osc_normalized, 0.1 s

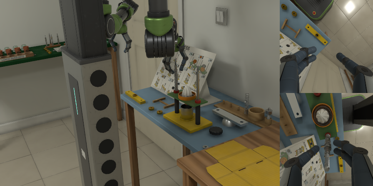R 326 63 244, 4 1 -100, -100 8 -4, 34, tips 0 -26 146, 12 25 147, -12 25 146. L 222 448 280, 0 0 -100, -62 78 0, 49, tips 0 33 145, 12 -32 146, -12 -32 146. Base. Camera -492 -1212 732, 41 84 -37, 89 -46 -7

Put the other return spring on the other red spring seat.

[0.026, -0.017, 0.120, 0.000, 0.000, 0.000, 0.47, 0.000, 0.000, 0.000, 0.000, 0.000, 0.000, 0.000, 0.000, 0.000, 0.000, 0.000, 0.000, 0.000, 0.000, 0.000, 0.23, 0.000, 0.000, 0.000, 0.000, 0.000, 0.000, 0.000, 0.000, 0.000, 0.000, 0.000, 0.000]
